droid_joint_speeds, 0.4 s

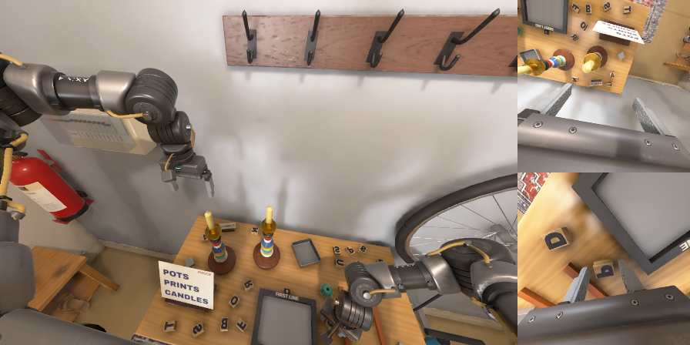R joints 63 27 -124 111 -52 -38 17, 308 -206 28, 0 0 -100, 49 87 0, 52. L joints 121 42 -112 119 -78 19 165, 472 292 426, 0 0 -100, 0 100 0, 110. Torso joints 934. Base. Camera 144 20 822, 74 15 -65, 19 -98 0

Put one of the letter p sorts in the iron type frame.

[0.00, 0.00, 0.00, 0.00, 0.00, -0.01, 0.00, 0.89, 0.00, 0.00, 0.00, 0.00, 0.00, 0.00, 0.00, 0.00, 0.000, 0.000, 0.000, 0.000]
